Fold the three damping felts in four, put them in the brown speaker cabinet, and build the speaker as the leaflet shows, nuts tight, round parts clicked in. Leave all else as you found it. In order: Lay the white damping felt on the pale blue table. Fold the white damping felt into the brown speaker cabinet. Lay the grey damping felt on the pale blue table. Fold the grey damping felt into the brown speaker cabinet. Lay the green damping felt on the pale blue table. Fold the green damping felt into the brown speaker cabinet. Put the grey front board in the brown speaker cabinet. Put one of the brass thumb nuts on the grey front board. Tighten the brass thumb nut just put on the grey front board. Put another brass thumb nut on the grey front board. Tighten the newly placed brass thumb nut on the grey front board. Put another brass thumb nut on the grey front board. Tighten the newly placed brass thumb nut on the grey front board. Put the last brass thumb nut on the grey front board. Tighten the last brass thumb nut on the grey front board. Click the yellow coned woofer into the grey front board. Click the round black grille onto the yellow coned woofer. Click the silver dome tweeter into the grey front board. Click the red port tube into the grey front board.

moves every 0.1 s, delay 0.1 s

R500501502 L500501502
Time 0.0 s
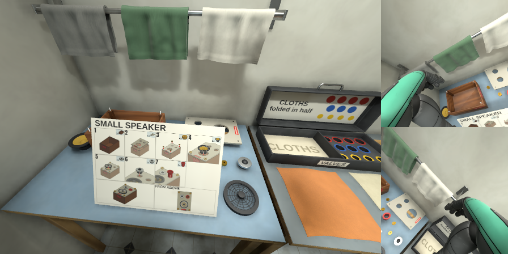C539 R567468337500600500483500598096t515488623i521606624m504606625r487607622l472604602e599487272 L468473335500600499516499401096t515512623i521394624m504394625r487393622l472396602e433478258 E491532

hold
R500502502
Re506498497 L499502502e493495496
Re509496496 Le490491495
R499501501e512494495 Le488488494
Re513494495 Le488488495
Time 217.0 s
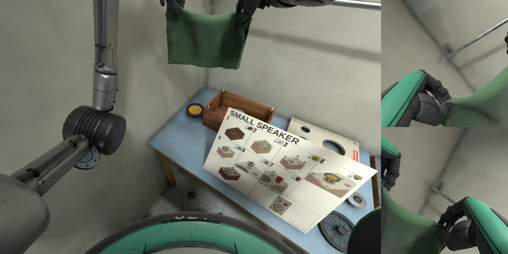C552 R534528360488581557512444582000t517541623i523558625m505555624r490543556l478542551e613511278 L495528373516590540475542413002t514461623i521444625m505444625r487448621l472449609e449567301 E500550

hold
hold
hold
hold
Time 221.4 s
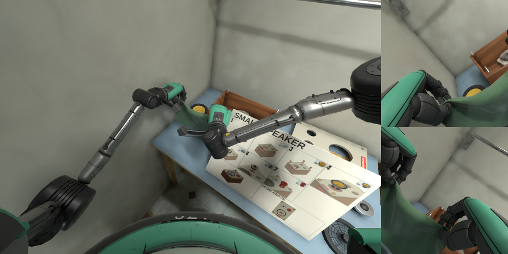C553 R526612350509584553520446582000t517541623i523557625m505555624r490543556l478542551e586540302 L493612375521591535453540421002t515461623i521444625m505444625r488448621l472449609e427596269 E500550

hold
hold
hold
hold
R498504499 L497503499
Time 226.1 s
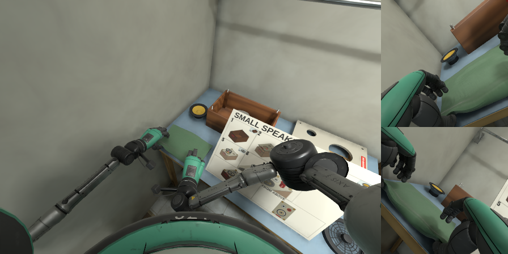C553 R504650319510584554520445581046t515517624i523577625m506578626r490541563l478540557e566584288 L470650344521591535453541422046t515484625i521423626m504423625r487423621l472424609e406596237 E500550

Rr500500502
hold
Rr500499501
R499501500 L499501500
Rl501499500
R499500500
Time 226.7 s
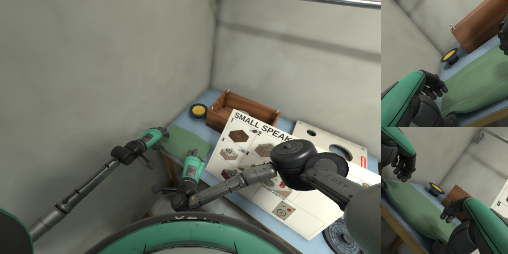C553 R504650319510584554520445581046t515516624i523577625m506577625r490540566l478540559e566584288 L470649344521591535453541422046t515483624i521423625m504423625r487423621l473421609e406596237 E500550

L498501501
hold
R499501501 L499501501
L499501501
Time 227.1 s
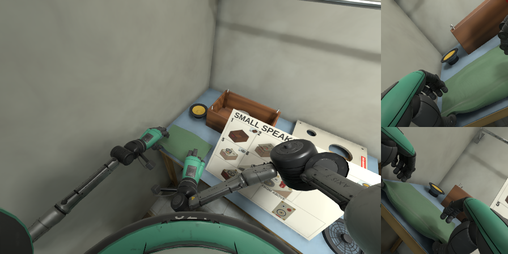C553 R504649319510584554520445581046t515516624i523577625m506577625r490540566l479539559e566584289 L469649344521591535453541422046t515483624i521423625m504423625r487423621l473421609e406596237 E500550

R499501500
hold
hold
R499501501
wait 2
R498498499t500494500i500506500m500506500 L498498499
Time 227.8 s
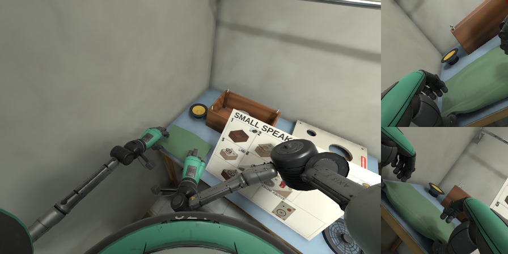C553 R504649319510584554520445581046t515516624i523577625m506577625r490540566l479539559e566584289 L469649344521591535453541422046t515483624i521423625m504423625r487423621l473421609e406596237 E500550

R497494496t500493500i500507500m500507500 L497493497
R497488492 L495486495
R497483489500499499500e510498499 L494482493
R496481491499498499500e514498498 L494482492
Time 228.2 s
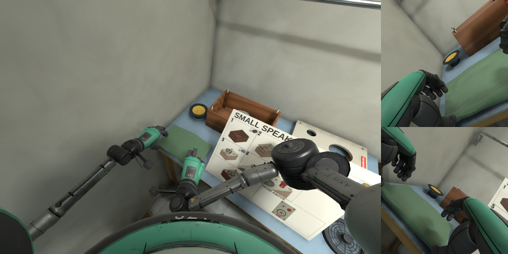C553 R503645316510584554520445581059t515510624i523584625m506584625r490540566l479539559e566584289 L468644342521591535453541422046t515483624i521423625m504423625r487423621l473421609e405595235 E500550

R496483495497496499500e516495500 L494485491500500500500
R497485502496493499500e519488506 L494491491
R497488508494489499500e522481510 L494496491500499500500
R496490512493487499500 L494500491
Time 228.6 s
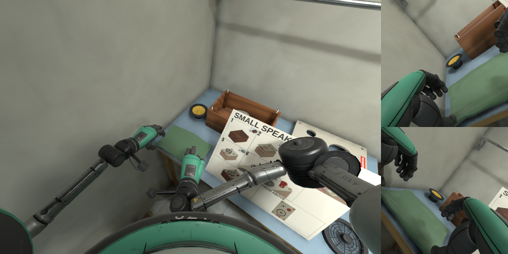C553 R502638315507586551513449585059t515510624i523584625m506584625r490540566l479539559e570582290 L466638338521591535453541422046t515483624i521423625m504423625r487423621l473421609e402593231 E500550

R497490513492487499500 L495500491500499500500
R497490513492487499500 L495500490500498500500
R497490513492487499500 L495501490
R496490513493487499500 L495501490
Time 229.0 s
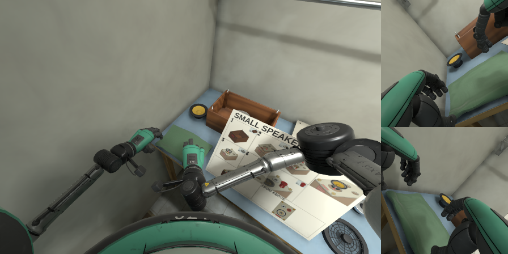C553 R501633319499591542495458591059t515510624i523584625m506584625r490540566l479539559e578574294 L464637333520591536455541420046t515483624i521423625m504423625r487423621l473421609e401592225 E500550

R496491513493487499500e523473505 L495501491500499500500
R496492513493487499500 L495501492500498500500
R497495514492487498500 L495501492500498500500
R497498515493487498500 L496502493500498500500
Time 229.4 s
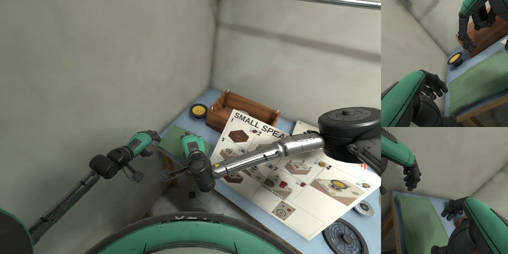C553 R499629324494595532478468592059t515510624i523584625m506584625r490540566l479539559e585564296 L463637329519591536457541420046t515483624i521423625m504423625r487423621l473421609e401591220 E500550

R496501516494486497500 L496502494500498500500
R496503516494486497500 L496503495499497499500
R496504517494487496500e508479503 L496503495
R496504516494487496500 L497503494500498500500
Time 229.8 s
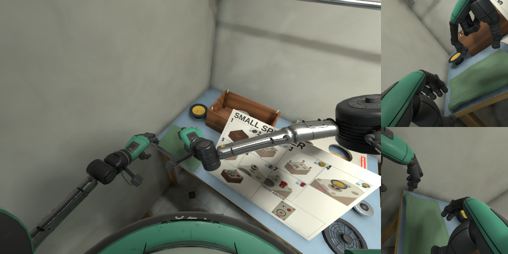C553 R498629329493597522459477588059t515510624i523584625m506584625r490540566l479539559e589557297 L461637326518591537460541418046t515483624i521423625m504423625r487423621l473421609e403591216 E500550

R496504516494486496500 L497503494500497500500
R497505516494486496500 L497503495500497500500
R497504516494487497500 L497503495500497500500
R496504516494487497500 L497503495
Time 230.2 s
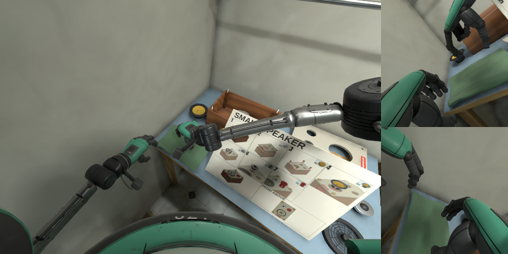C553 R497631335495599512441487580059t515510624i523584625m506584625r490540566l479539559e588549300 L461638324517591537463541417046t515483624i521423625m504423625r487423621l473421609e405592212 E500550

R496504516494487496500 L496503494500498500500
R496504516494487496500e485473509 L496503495500498500500
R496503515494488497500 L497503495500497500500
R497502512496491498500 L498502497
